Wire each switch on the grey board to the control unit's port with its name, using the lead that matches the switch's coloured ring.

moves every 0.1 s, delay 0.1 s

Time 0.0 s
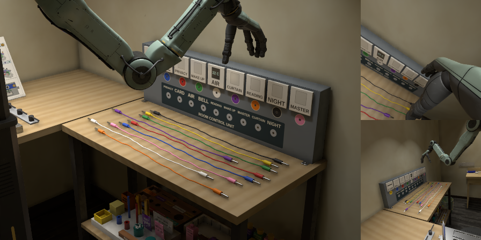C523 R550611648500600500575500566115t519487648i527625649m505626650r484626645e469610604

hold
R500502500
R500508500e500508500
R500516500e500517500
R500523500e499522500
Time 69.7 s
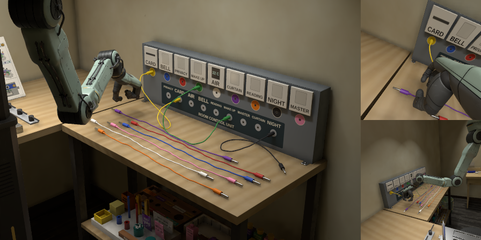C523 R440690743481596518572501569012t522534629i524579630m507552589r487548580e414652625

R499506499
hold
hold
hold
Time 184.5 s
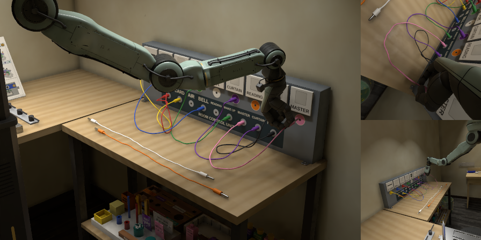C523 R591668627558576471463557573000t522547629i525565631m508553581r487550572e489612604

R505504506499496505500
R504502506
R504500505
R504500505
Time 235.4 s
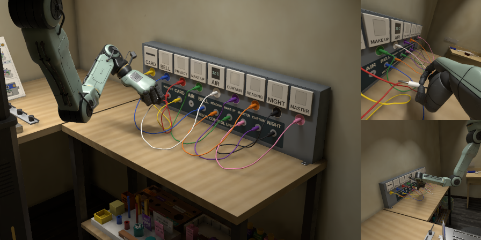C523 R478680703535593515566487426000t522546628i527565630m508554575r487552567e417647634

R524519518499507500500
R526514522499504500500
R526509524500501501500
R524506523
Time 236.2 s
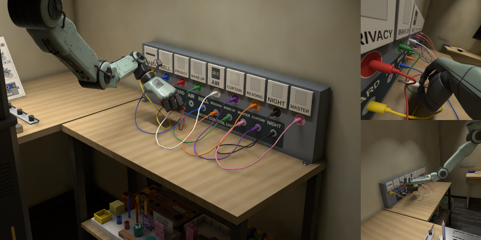C523 R496690718535593509558486420000t522546628i527565630m508554575r487552567e428628655

Rt501506498i500493497
Rt500503499i499496498
hold
Rt501504498i500495497
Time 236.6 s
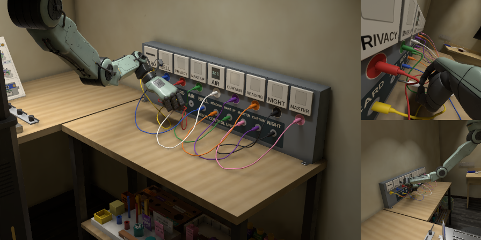C523 R497690719535593510558486420000t522545629i525565631m508554575r487552567e429627656

hold
R502504502503503497500
R504509505509508493500
R505510507509508493500
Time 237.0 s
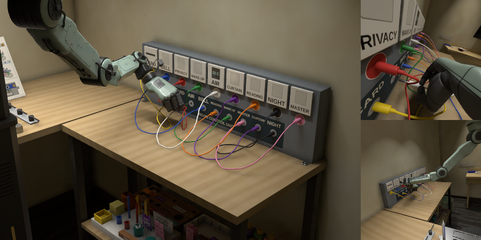C523 R498691720539591512555487417000t521545628i525565631m508554575r487552567e429625657

R506505507505504496500t501505498
R507501506502502498500
R507500505
R504499504
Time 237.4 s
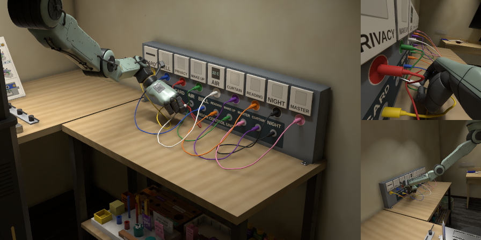C523 R501693723545588515548490413000t521545628i525565631m508554575r487552567e431617664

hold
R500500501
hold
hold
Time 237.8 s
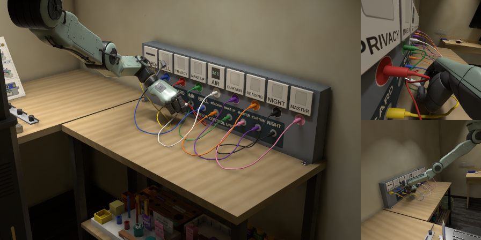C523 R501693724545588515549490413000t521545628i525565631m508554575r487552567e432615665

hold
R498500498
R496500495500499501500
R495501493501498503500
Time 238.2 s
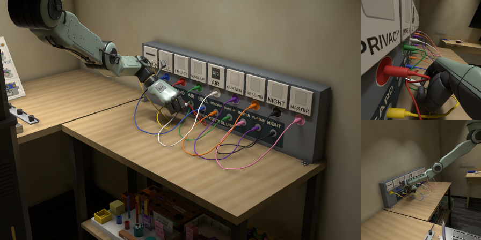C523 R501693724545588516549490413000t521545628i525565631m508554575r487552567e431616664

R495501493503498505500
R495501494503497507500
R497502496503496508500
R499502497504496508500
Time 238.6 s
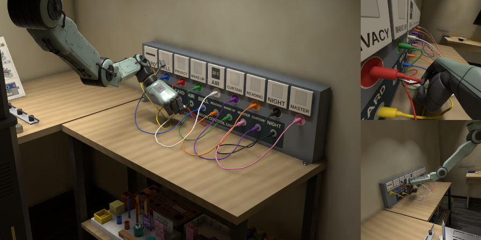C523 R498694721536591521553498415000t521545628i525565631m508554575r487552567e429630653

R500501498502498506500
R499501499501499503500
hold
hold
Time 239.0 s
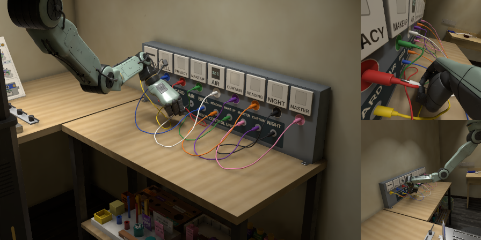C523 R498694721529593525555505417000t521545628i525565631m508554575r487552567e430632650

hold
R504498503499499500500
R507497506498499500500
R507497507
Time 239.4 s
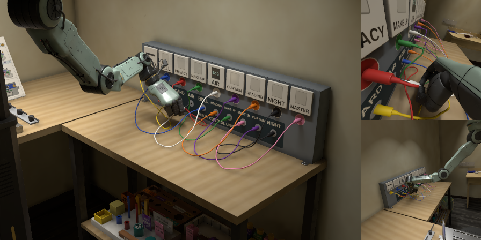C523 R498694721529593524556504417000t521545628i525565631m508554575r487552567e430632651

R506499505
R505500504
R504500504
R503499503
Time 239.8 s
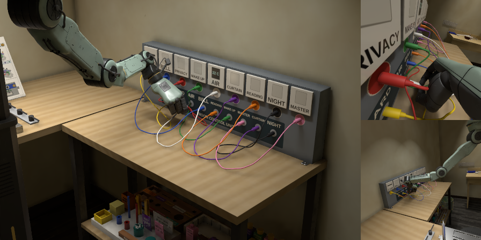C523 R501694723529593523556503417000t521545628i525565631m508554575r487552567e432627654

R501500501
hold
Rt502506498i501494497
R501499501t502508496i502492495m500500501
R501493501501498498500t503512494i503488493
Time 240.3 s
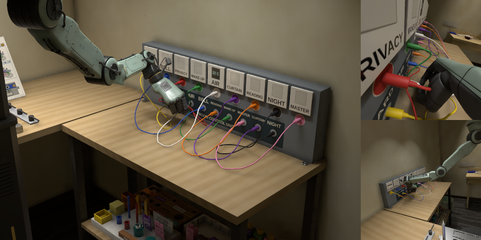C523 R501693724529593523556503417000t521546628i525565631m508554575r487552567e433626655

R502488501502496496500t503515492i503485491
R503491503503495495500t503515492
R505497505503495494500i502485491
R506499506503494494500
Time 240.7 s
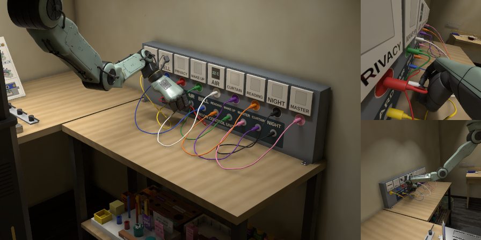C523 R502690725532591527560503420000t521547628i525564631m508554576r487552567e431630652

R506499506503494494500t503515491
R506499506503496495500i503484490
R506498508503497496500
R508499510503497496500
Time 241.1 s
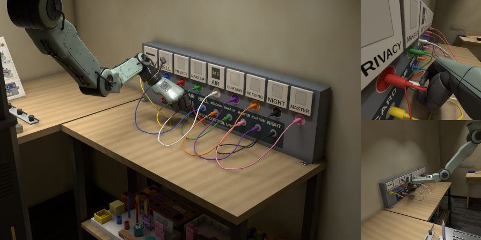C523 R504690726537587533566501425000t521546628i525564631m508554576r487552567e429634649

R509500509503497497500
R510498511503497497500
R510498511502497497500
R510498512
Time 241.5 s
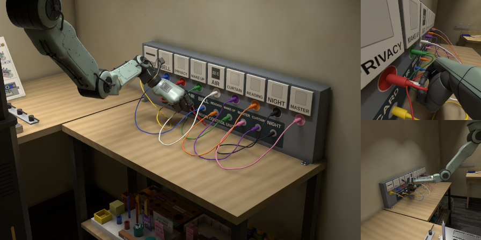C523 R505690727539585536568500427000t521546628i526565631m508554576r487552567e429635647

hold
hold
R512498513t503517490i503482489m500500499
R513498515t503518490
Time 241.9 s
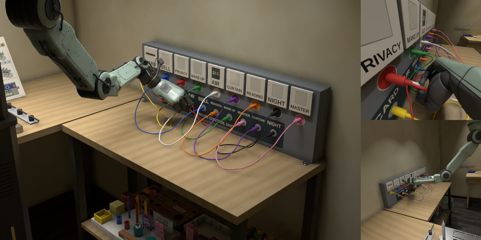C523 R505690727540584537569499428000t522546628i525565630m508554576r487552567e428636647

hold
hold
hold
hold
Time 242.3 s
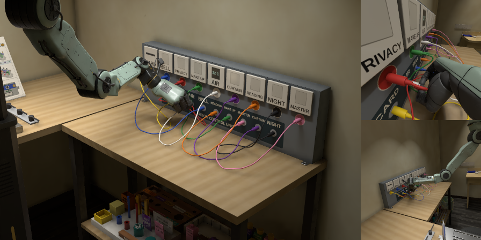C523 R505690728540584537569499428000t521546627i525565630m508554575r487552567e429635647

R515498516t505521488i505479487
R517498518t505522487i505478486
hold
hold
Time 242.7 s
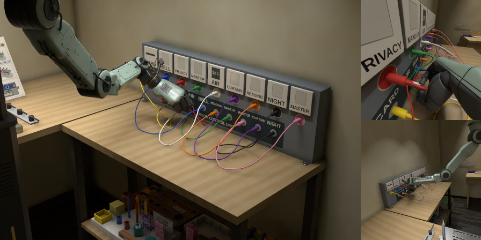C523 R505691728540584537569499428000t521547627i525565629m508554575r487552567e429635648

hold
R512497514t504520489i504481488m500499501r500499501
R507497509t503508495i502493495m500499506r500498505
R504498505501499500500t501493502i499508500m500498509r500499506
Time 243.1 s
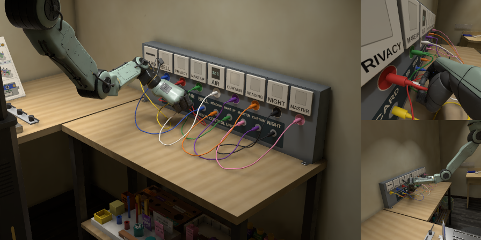C523 R505690728540584538569499428000t521547627i525565630m508554576r487551568e429635647

R500496501t501487503i498513501m500499507r500497509
R496492496t500486504i497514502m500500508r500498508
R491490490t500490501i498510502m500500506
R483486483t500497499i500502500
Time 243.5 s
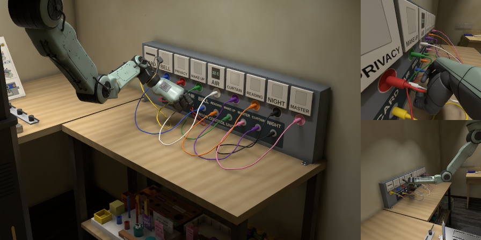C523 R504688727540583539570500428012t522534630i523578630m508552587r487548579e427638644

R477483478t500501499i500499500
R471485472t500503499
R467488467
R465488466499500501500
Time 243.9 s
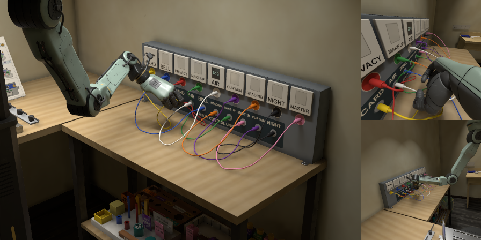C523 R491681714540583539570500429012t522534629i523579631m508552589r487548580e419649630

R467486467498500502500
R474486474497500502500
R482488482497500502500
R491493491
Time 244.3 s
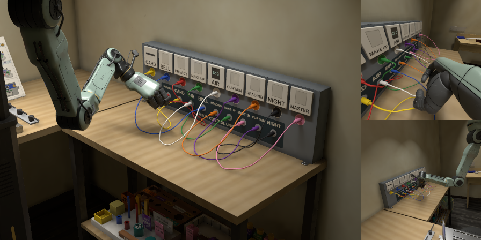C523 R480675703538585537570500429012t522535629i523579631m508552589r487548580e414653622

R498498498499501501500
hold
hold
R504502504i500498500
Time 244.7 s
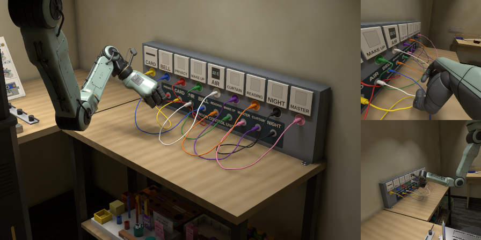C523 R479674702537586536570500428012t522535629i523579631m508552589r487548580e414653621

R509504509t500503500i500497500
R514507513t501504498i501495498m500500499r500500499
R517509516t500499500i500499500m500501500r499500500
R518508518t500499500i500499500r500500501
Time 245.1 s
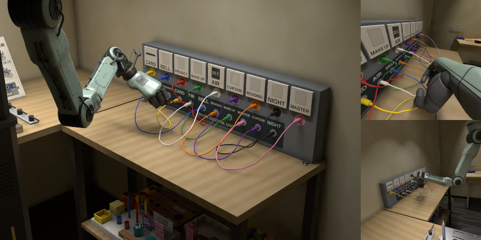C523 R484677708537586536570500428007t523537628i524575630m508552589r486548579e417651626

R517508517t500506498i501493498m500500498r500500498
R517508517t500500501i500500501m500500501r501500500
R518508518t500501500i500499500m500500501
R518509518t500498501i500504501r500500501
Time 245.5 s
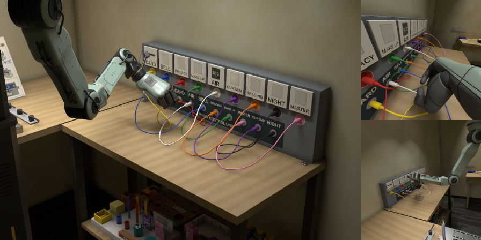C523 R492681716537586535570500428006t522538628i524573630m508553589r487548579e421646634

R518509518i500502500
R517508517
R517508517
R515509515
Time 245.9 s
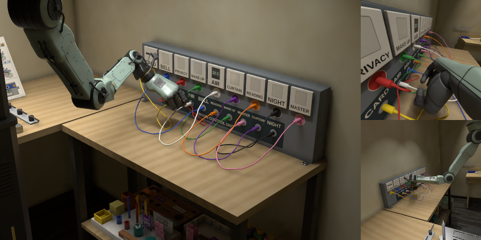C523 R499684722537586535570500428007t522538628i524575630m508553590r487548580e424642640

R512509512
R508510508501499500500
R504509504
R502507501
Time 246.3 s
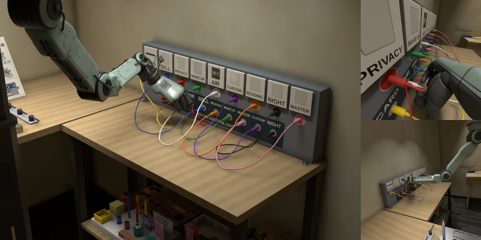C523 R504689727536586536570500429007t523538628i524575630m508553590r487548580e428637646

R501504501
R500503501
R500501500
hold
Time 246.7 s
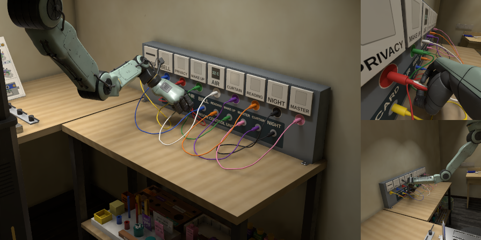C523 R504691728537586536570500429007t523538628i524575630m508553590r487548580e428636646

hold
Rt500502500i500499500
Rt500505500i500496500
Ri500496500
Ri501495500
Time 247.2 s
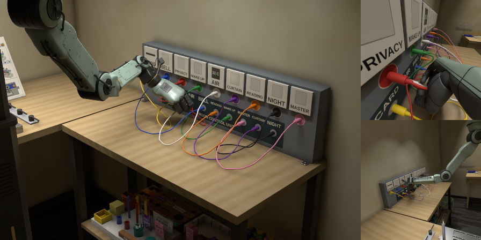C523 R504691728536586536570500429001t523542628i524572630m508553590r487548580e428636646

Rt500502500i501495500
Rt500502500i501495500
Rt500503500i500495500
Rt500503500i499500500
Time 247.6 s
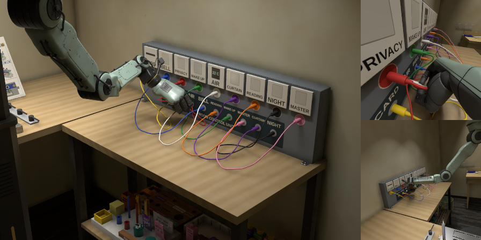C523 R504691728537586536570500429000t523544628i525567631m508553590r487548580e428636646

Rt500499500i500499500
Rt500505497i501494497m500500498r500500499
Rt501511494i502488493m500499496r500500496
Rt502516492i503485491
R500499501m500500496r500500496
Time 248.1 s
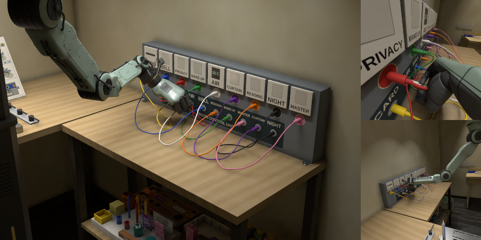C523 R504691727536586536570500429000t522546628i525565630m508552586r487548576e428636646

R503499503i503486492m500500496r500500497
R506499506m500500496r500500497
R508499508m500500496r500501497
R510499510m500500496r500501497
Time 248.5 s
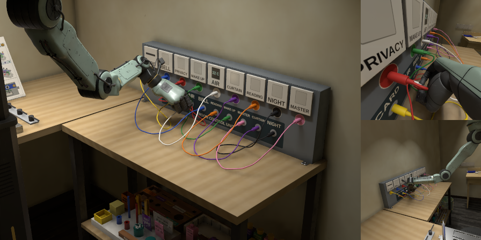C523 R505691728537586536570500429000t522547627i525565630m508552582r487548573e429635647

R510499511
R509498510m500501497r500501497
hold
hold
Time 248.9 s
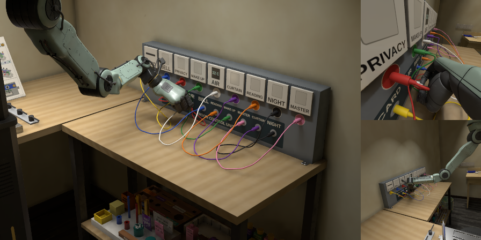C523 R505691728537586536570500428000t520548626i525566630m508553577r487550569e429634648

R509498510t505514493i504483490m500501499r500502499
R511498512t505515493m500501499
hold
Ri504482490
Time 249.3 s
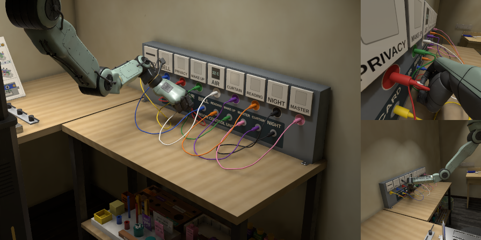C523 R506691729537586536569500428000t519548626i525565630m508554576r487552568e430633649

hold
hold
R512498513t506519491i504479487
R513498515t507519490i505479486
R513498515t507519490
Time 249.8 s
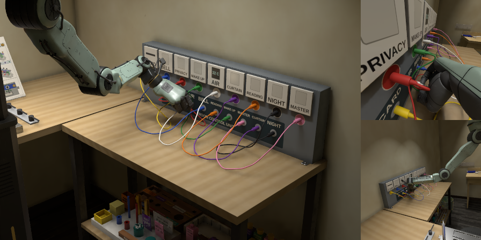C523 R506691729538585536569500428000t519548626i525565630m508554576r487552568e430633649

hold
hold
hold
R515497516
R516497518
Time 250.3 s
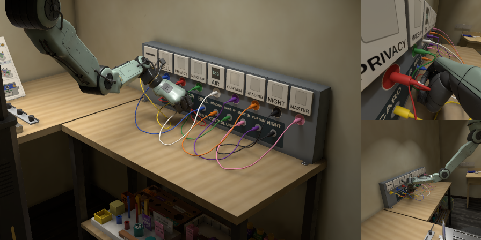C523 R506691729538585536569500428000t519548625i525565629m508554576r487552568e430633650

R516496518
hold
hold
R512496514t506516493i504482490m500500501r500499501
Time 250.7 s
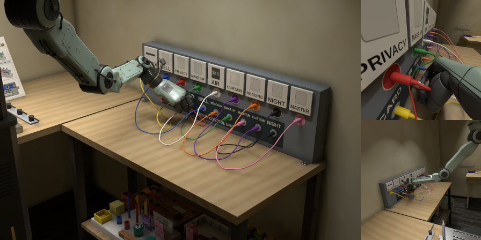C523 R506692729538585536569500427000t519548625i525565629m508554576r487552568e430632650

R508496510t505505498i502493496m500499506r500498505
R504497506t504492503i499507500m500500507r500497509
R500497501t503487504i498512501m500500508r500500508
R498496498t502487504i497513502m499500507r500499507
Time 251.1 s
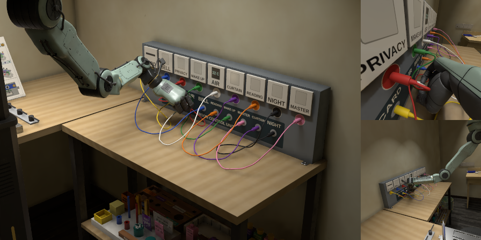C523 R506691729538585537570500428003t522541627i524572629m508554583r487549576e429635648

R493497493t501490502i498510501m499500503
R490491490t501494501m500499504
R487487487t501498500i500501500m500500502
R482485482t499502499i500497500m500499502
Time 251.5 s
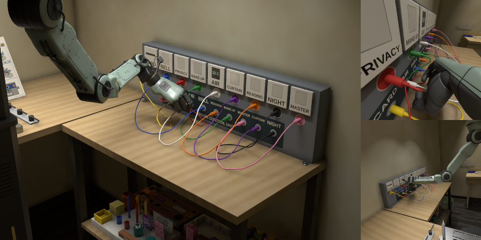C523 R503688726537585537570500429017t523531629i523582630m508553589r487548580e428638645

R477486477499500500500t499503499
R471488472
R468489469
R467488468t500501500i500499500
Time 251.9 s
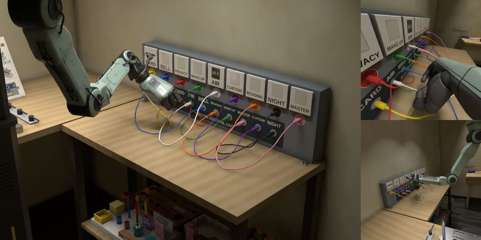C523 R491682715536586536570500429013t522534628i523579631m508552589r487548580e421646634

R470486469
R476487476
R484489483
R492494492
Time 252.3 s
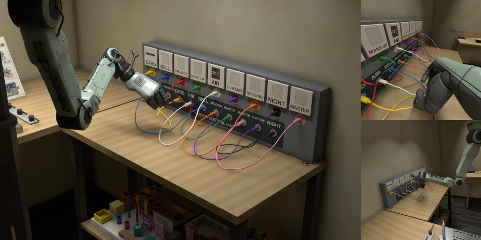C523 R480676703537586537570500429011t522535628i523578631m508552589r487548580e414653622

R497499498
hold
R500500500
R501500500i500498500
R505502504i500499500
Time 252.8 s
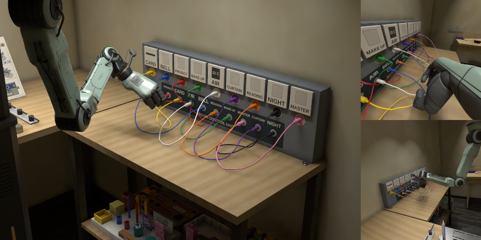C523 R478675702537586536570500429011t522535628i523578631m508552589r487548580e414654621

R509504509t501505498i501494497m500500499r500500498
R514506514t500501500i500498500m500501500r499500500
R517507517t500501500i500499500r500500501
R518507517t500507498i501494498m500500498r500500498
